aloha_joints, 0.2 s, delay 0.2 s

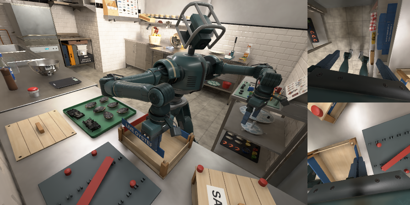R joints 67 89 -52 104 -87 104 5, 362 -482 149, 1 -1 -100, 18 -98 1, 3. L joints 99 19 -86 89 -82 97 -109, 463 36 153, 0 0 -100, 0 -100 0, 110. Torso joints 381. Base. Camera 636 -716 543, -69 52 -51, 56 82 8
[1.725, 0.329, -1.507, 1.551, -1.426, 1.687, -1.906, 1.00, 1.175, 1.551, -0.909, 1.813, -1.521, 1.819, 0.081, 0.02, 0.381, 0.000, 0.000, 0.000]

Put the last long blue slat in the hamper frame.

[1.725, 0.330, -1.506, 1.552, -1.426, 1.687, -1.906, 1.00, 1.150, 1.562, -0.927, 1.849, -1.512, 1.781, 0.053, 0.00, 0.381, 0.000, 0.000, 0.000]
